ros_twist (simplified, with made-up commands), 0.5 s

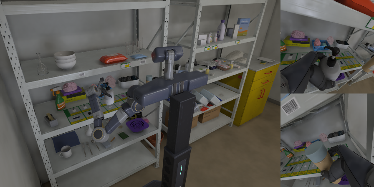R 455 -165 202, 23 83 -51, 97 -26 0, 46, tips 15 18 124, 23 79 125, 6 79 125, -10 43 56, -22 42 51. L 443 246 230, 0 -76 -65, -100 0 0, 69, tips 14 -5 124, 23 -89 126, 6 -90 126, -10 -43 56, -22 -42 51. Base. Camera -805 769 942, 74 -49 -47, -55 -83 0

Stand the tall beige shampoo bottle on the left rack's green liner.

right_twist: {linear: {x: 0.168, y: 0.150, z: -0.034}, angular: {x: -0.01, y: 0.03, z: -0.07}}
right_gripper: {position: 0.031}
right_thumb: {thumb_x: 0.000, thumb_y: 0.000, thumb_z: 0.000}
right_index: {index_x: 0.000, index_y: 0.000, index_z: 0.000}
right_middle: {middle_x: 0.000, middle_y: 0.000, middle_z: 0.000}
right_ring: {ring_x: 0.000, ring_y: 0.000, ring_z: 0.000}
right_little: {little_x: 0.000, little_y: 0.000, little_z: 0.000}
left_twist: {linear: {x: 0.187, y: 0.082, z: -0.088}, angular: {x: 0.06, y: -0.03, z: 0.59}}
left_gripper: {position: 0.054}
left_thumb: {thumb_x: 0.003, thumb_y: 0.000, thumb_z: 0.000}
left_index: {index_x: 0.000, index_y: 0.000, index_z: 0.000}
left_middle: {middle_x: 0.000, middle_y: 0.000, middle_z: 0.000}
left_ring: {ring_x: 0.000, ring_y: 0.000, ring_z: 0.000}
left_little: {little_x: 0.000, little_y: 0.000, little_z: 0.000}
cmd_vel: {linear: {x: 0.000, y: 0.000}, angular: {z: 0.000}}
